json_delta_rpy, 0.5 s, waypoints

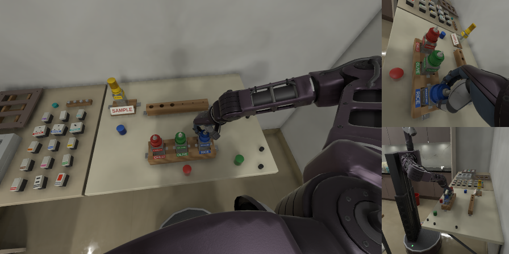R 388 -167 131, -15 -10 -98, 80 57 -18, 28, tips 9 16 104, 20 56 104, 5 57 103, -8 36 47, -18 35 42. Base. Head -19 58. Camera 114 -24 658, 51 -17 -84, -32 -95 0

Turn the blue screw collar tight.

{"arm": {"position": {"x": -1.4, "y": -2.3, "z": -2.2}, "rotation": {"roll": -0.5, "pitch": 0.4, "yaw": 0.4}, "grip": 0.17, "thumb": {"thumb_x": 5.1, "thumb_y": 23.5, "thumb_z": -5.1}, "index": {"index_x": -1.8, "index_y": -7.4, "index_z": -1.7}, "middle": {"middle_x": 0.1, "middle_y": -7.4, "middle_z": -1.4}, "ring": {"ring_x": -0.1, "ring_y": 0.2, "ring_z": 0.0}, "little": {"little_x": 0.3, "little_y": 0.0, "little_z": -0.1}}, "head": {"pan": 0.1, "tilt": 0.0}}
